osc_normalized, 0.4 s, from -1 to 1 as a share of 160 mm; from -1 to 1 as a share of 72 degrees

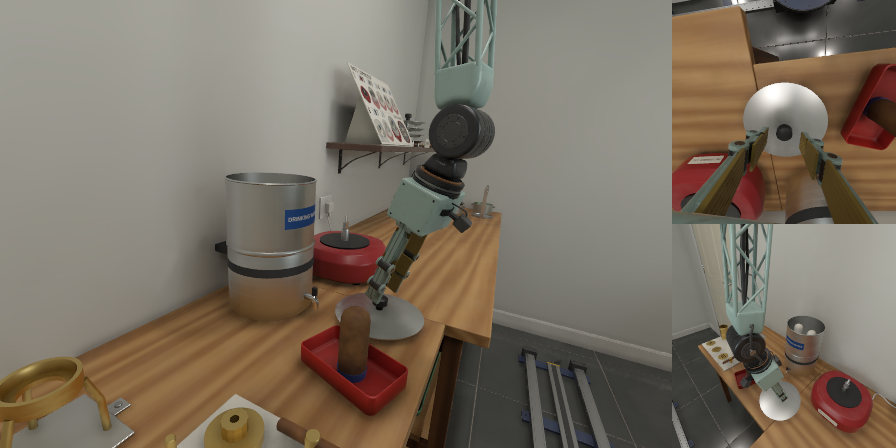R 598 -138 80, 33 -8 -94, 23 97 0, 62. Camera 414 471 372, 44 -86 -25, -88 -47 6

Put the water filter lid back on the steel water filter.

[0.027, -0.004, -0.160, 0.000, 0.000, 0.000, 0.29]
